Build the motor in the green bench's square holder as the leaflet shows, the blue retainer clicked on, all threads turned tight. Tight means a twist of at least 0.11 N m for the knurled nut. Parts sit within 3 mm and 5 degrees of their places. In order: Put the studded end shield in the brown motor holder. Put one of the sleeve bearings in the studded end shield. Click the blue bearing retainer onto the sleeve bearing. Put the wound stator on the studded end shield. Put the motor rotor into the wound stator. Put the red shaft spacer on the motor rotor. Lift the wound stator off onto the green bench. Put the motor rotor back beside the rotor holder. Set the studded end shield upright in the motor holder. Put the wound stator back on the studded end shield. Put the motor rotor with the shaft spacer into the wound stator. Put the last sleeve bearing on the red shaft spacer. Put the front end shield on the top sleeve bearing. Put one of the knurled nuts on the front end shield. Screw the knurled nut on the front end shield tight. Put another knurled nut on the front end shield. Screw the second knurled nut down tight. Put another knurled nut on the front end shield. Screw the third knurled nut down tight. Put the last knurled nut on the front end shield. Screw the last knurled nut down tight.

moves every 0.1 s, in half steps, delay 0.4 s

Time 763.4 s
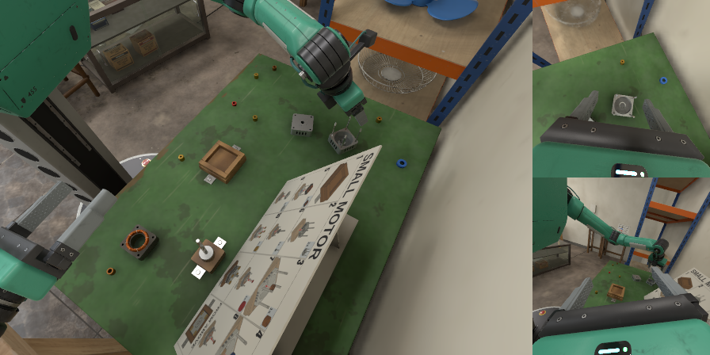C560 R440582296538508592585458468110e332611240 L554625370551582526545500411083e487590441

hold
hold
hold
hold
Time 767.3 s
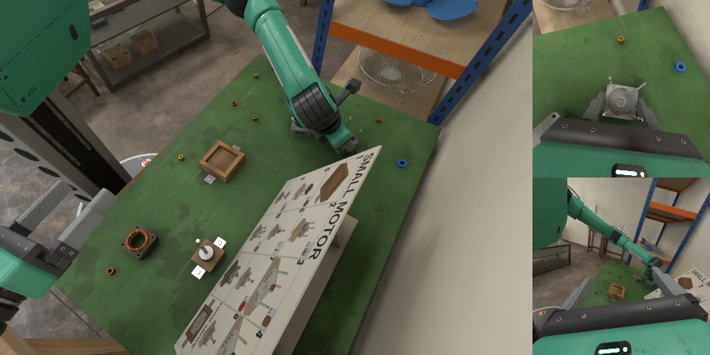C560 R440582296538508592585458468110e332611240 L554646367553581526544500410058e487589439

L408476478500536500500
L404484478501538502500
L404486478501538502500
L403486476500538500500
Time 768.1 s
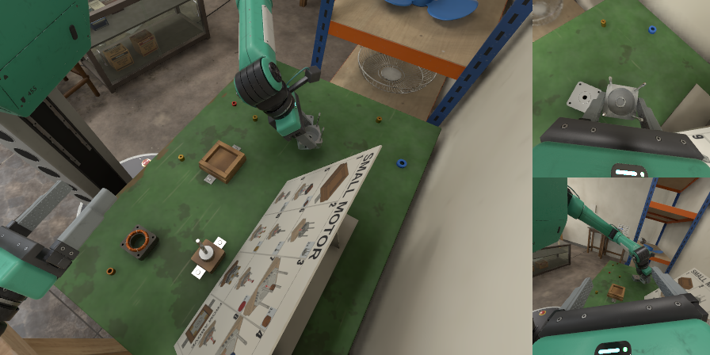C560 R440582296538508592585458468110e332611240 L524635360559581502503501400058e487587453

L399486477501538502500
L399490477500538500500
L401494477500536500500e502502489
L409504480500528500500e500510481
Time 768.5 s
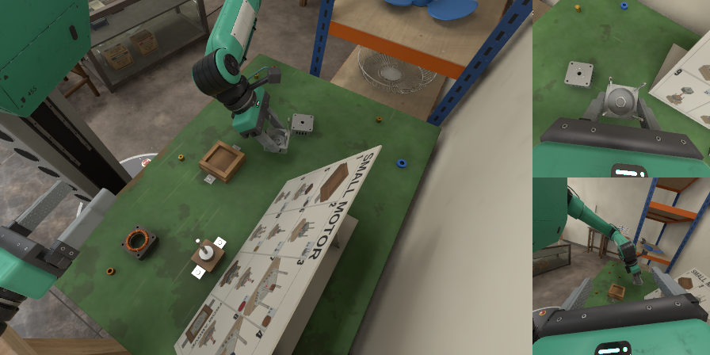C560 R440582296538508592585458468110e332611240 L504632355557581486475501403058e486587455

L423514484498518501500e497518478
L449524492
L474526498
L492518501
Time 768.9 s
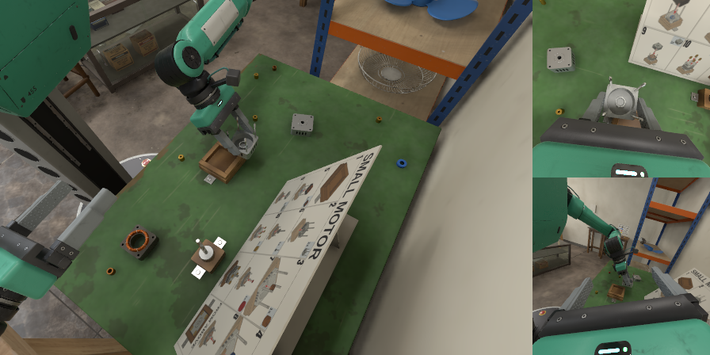C560 R440582296538508592585458468110e332611240 L481631350551581472449502414058e486588453

hold
hold
L499498503
hold
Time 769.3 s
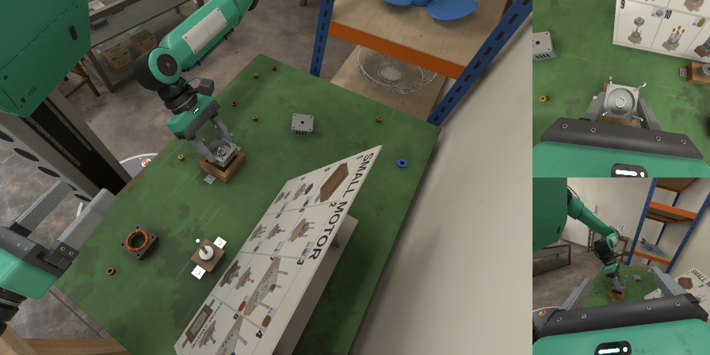C560 R440582296538508592585458468110e332611240 L474636349550581469447501415058e485592451

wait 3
L497500503
L497504503500502500500
L498508505
L498508505
L497508503
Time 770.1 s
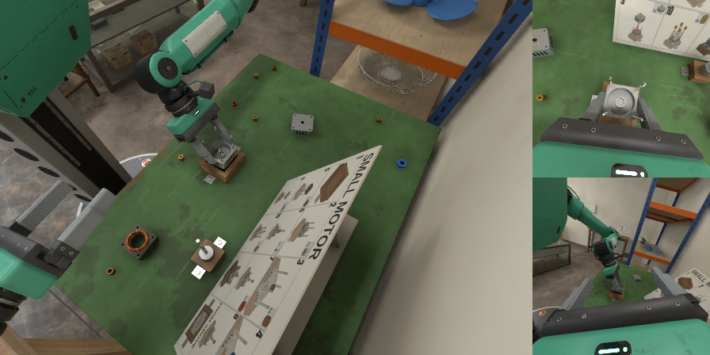C560 R440582296538508592585458468110e332611240 L474637349550581469447501415058e485592451

L498508501
L499510503
L499510503
L499510503
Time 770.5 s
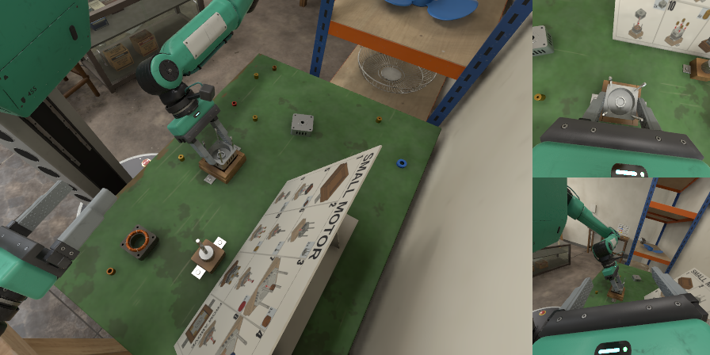C560 R440582296538508592585458468110e332611240 L474639349549581469446501416058e485593451

L499508503
L499506503
hold
hold
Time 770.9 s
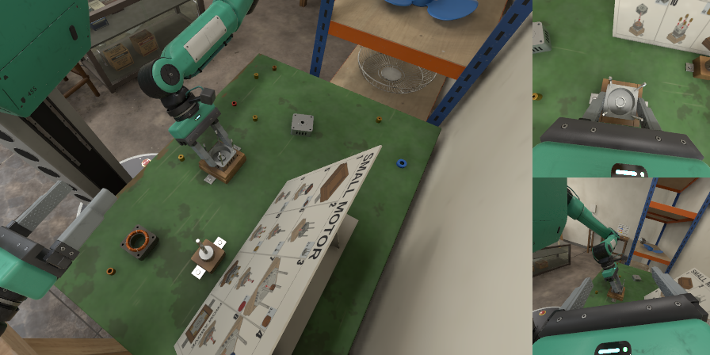C560 R440582296538508592585458468110e332611240 L474641349549581469446501416058e484595452

L499500503500500500512
hold
hold
hold
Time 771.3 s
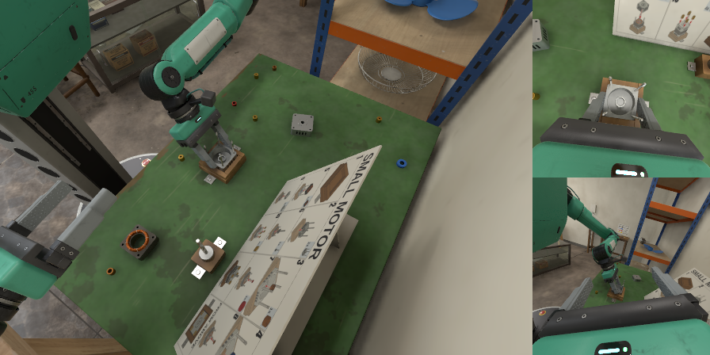C560 R440582296538508592585458468110e332611240 L474642349549581469446501416058e484595452

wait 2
L498474501
L498446501e514470491
L498424501e520458489
L499418504
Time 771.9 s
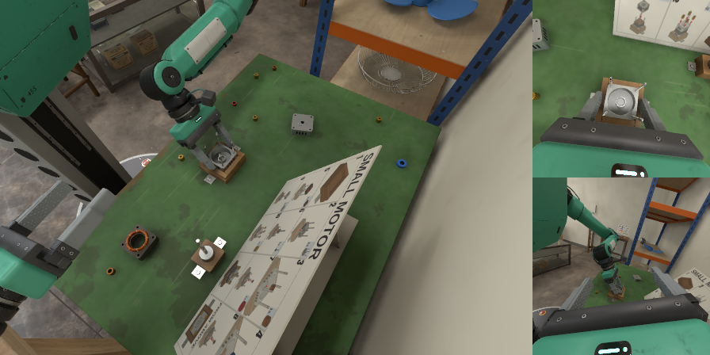C560 R440582296538508592585458468110e332611240 L474642349549581469446501416069e484595452

L505420513501500502500
L510430528504500505500
L519458563508500510500
L530490593510500516464
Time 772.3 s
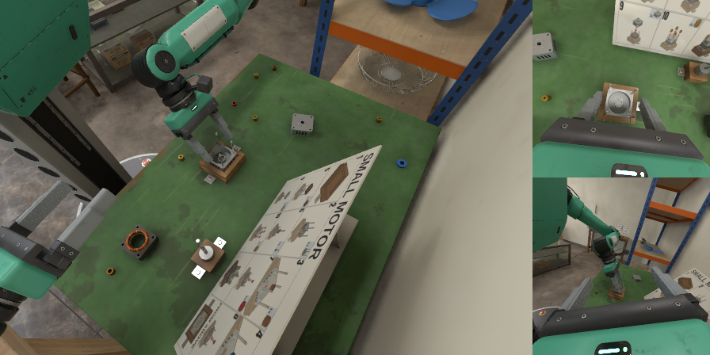C560 R440582296538508592585458468110e332611240 L474627349549581469446501416070e487588450

L536510612511498520500e470470624
L537516614511498520500e462468623
L536518612511500520500e453468615
L535520610513500519500e449470606
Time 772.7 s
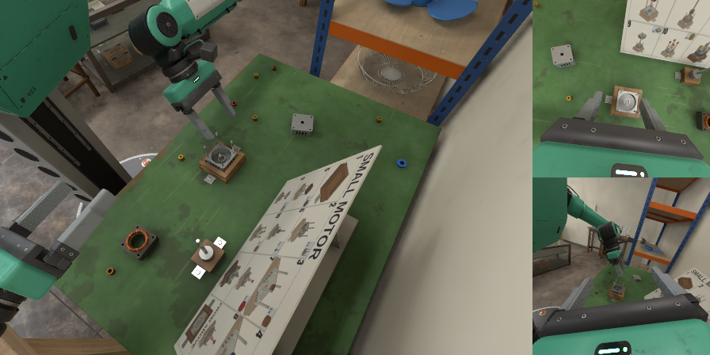C560 R440582296538508592585458468110e332611240 L478620361544586473446501416061e487581463

L537518610512500517500e446470596
L537518610510500518500e443472587
L536518612511500520500e444472576
L534520613513500519500
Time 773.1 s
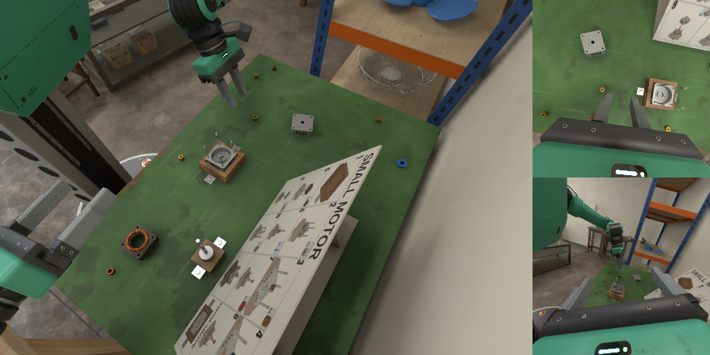C560 R440582296538508592585458468110e332611240 L486624384531593481446501416034e478574487

L536518612513500519500
L535518610513498519500
L535520610512498517500
L534524607512500517500
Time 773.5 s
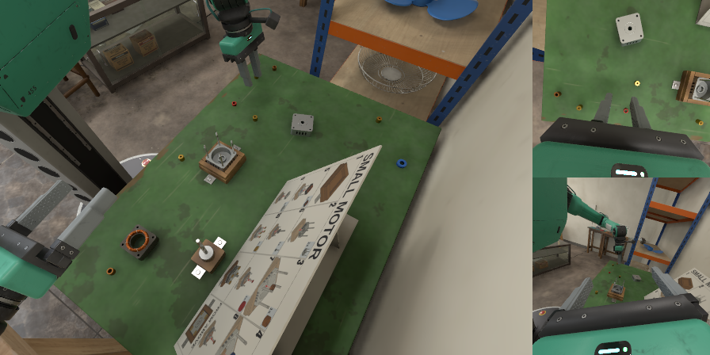C560 R440582297538508592585458468110e332611240 L495628407518598489446501416034e466569504

L531530597509500514500
L527536580505500509500
L516538554
L506534525e498500501
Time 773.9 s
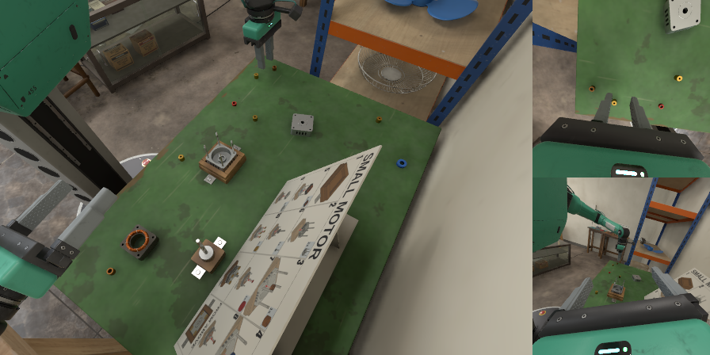C560 R440582297538508592585458468110e332611240 L503633430506600497446501416034e457566513

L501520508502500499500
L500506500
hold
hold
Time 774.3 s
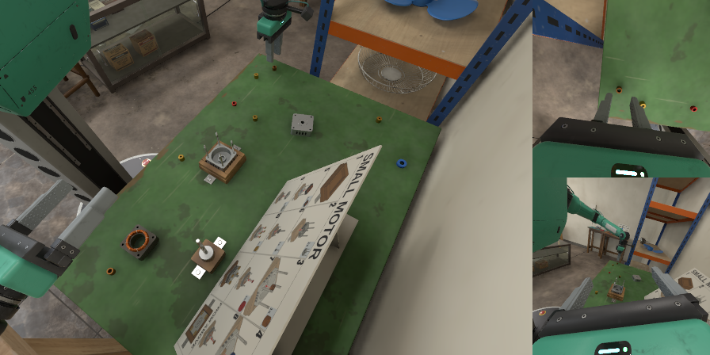C560 R440582297538508592585458468110e332611240 L507641441501600500446500416034e453566516

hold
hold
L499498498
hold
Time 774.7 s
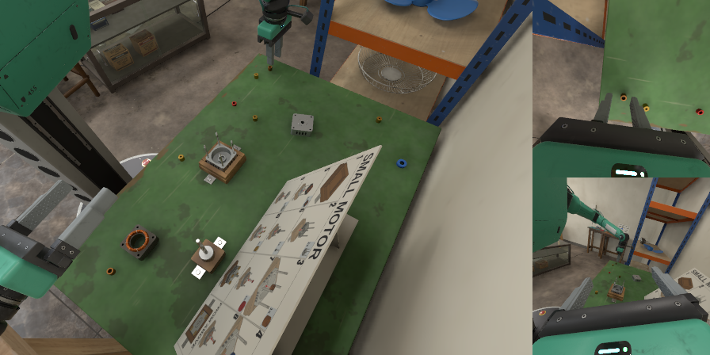C560 R440582297538508592585458468110e332611240 L507642441501600500446501416034e454566516

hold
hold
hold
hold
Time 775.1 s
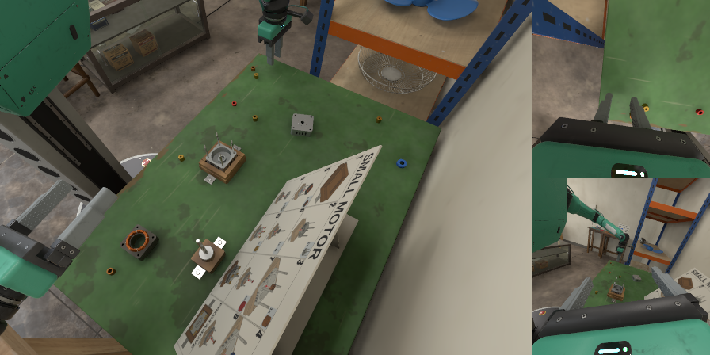C560 R440582297538508592585458468110e332611240 L507642441501600500446501416034e454566516

hold
L478490499
L459484497
L438480498498498501500
L427480497
L427490497
L436502498501500502500
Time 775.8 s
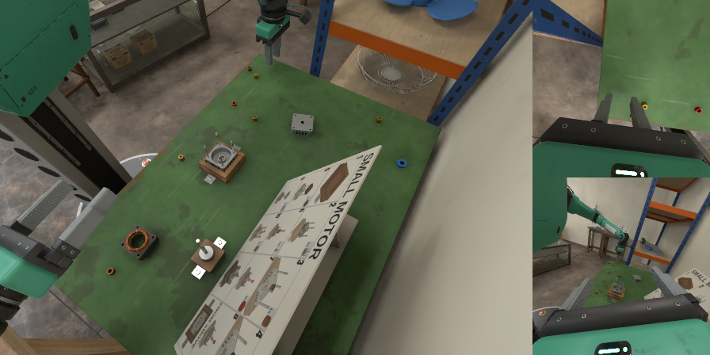C560 R440582297538508592585458468110e332611240 L503640441502600500446501416034e452565517

L460516499
L481520500
L493516498
hold
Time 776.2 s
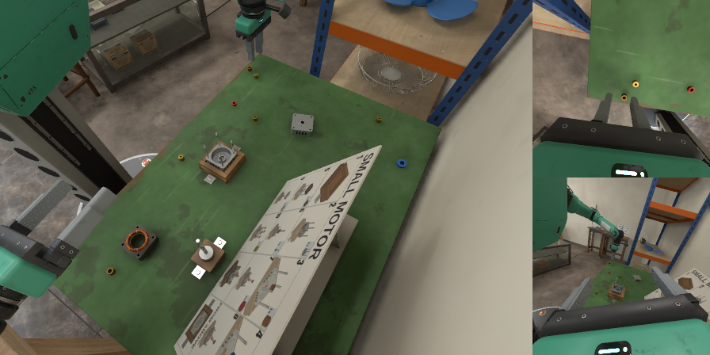C560 R440582297538508592585458468110e332611240 L489639441501600500447500415034e446563521

hold
hold
hold
hold
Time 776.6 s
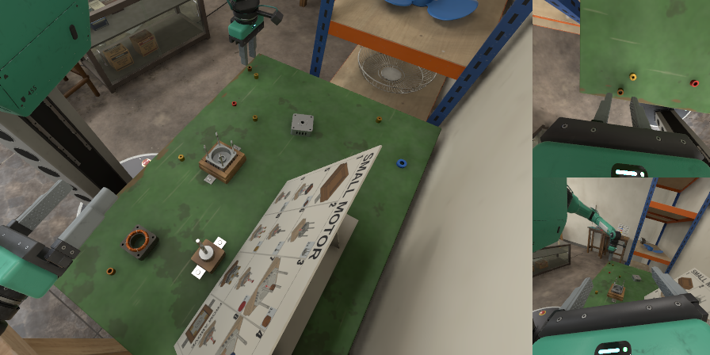C560 R440582297538508592585458468110e332611240 L487642440500600500447500415034e446564521

hold
L501516502
L501534504500502500500
L501540504
L499530503
L498516501499500498500
hold
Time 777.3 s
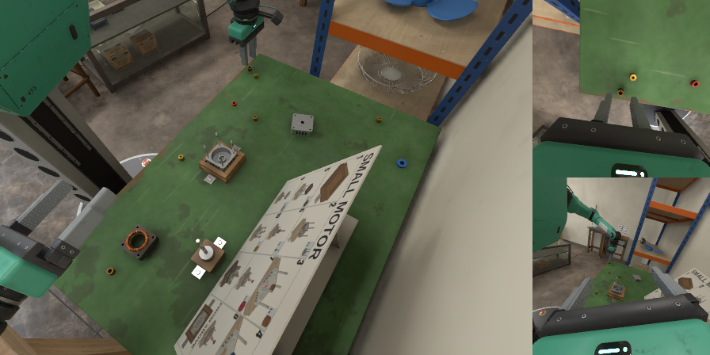C560 R440582297538508592585458468110e332611240 L487644441500600500447500415034e446565521

hold
L497498499500500500466
hold
hold
